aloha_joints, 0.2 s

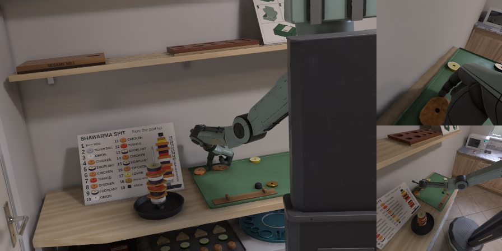R joints -39 45 35 -44 -74 120, 727 339 903, 33 15 -93, 45 -89 2, 46, tips 21 11 148, 20 99 150, 8 52 80, -13 49 71. Torso joints 748. Base. Camera -1034 226 1617, 95 13 -28, 11 -99 -9
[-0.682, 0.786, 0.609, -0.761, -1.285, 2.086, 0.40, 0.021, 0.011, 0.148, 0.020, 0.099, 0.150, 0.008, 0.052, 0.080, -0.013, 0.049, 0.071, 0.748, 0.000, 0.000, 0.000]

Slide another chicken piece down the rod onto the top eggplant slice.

[-0.684, 0.799, 0.569, -0.776, -1.274, 2.106, 0.27, 0.020, 0.019, 0.148, 0.020, 0.094, 0.150, 0.008, 0.053, 0.077, -0.013, 0.050, 0.069, 0.748, 0.000, 0.000, 0.000]
